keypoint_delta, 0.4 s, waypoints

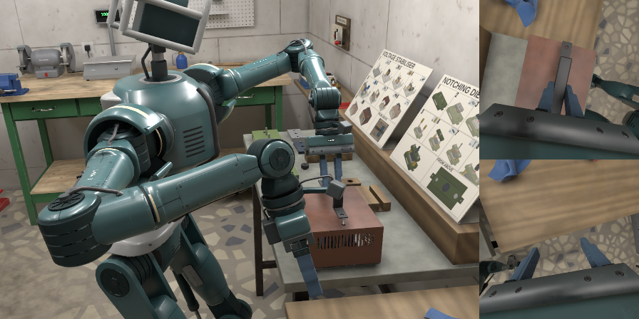R 94 470 621, 28 94 -20, 3 -21 -98, 80. L 206 497 1019, 3 92 -38, -100 0 -8, 21. Base. Camera 1524, -2 38 92, 100 4 0

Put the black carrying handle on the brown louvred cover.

R500500500 L505508500508500501491500500 B500500500
